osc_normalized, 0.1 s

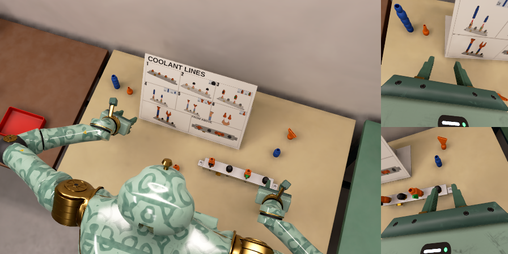R 367 -282 114, 69 1 -72, 0 -100 0, 34. L 456 311 106, 63 -10 -77, -17 -99 0, 49. Base. Camera -109 -152 1663, 36 13 -93, 32 -95 -1

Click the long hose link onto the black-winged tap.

[0.000, 0.000, 0.000, 0.000, 0.000, 0.000, 0.39, 0.081, 0.099, -0.033, 0.000, -0.027, 0.105, 0.10, 0.000, 0.000, 0.000]
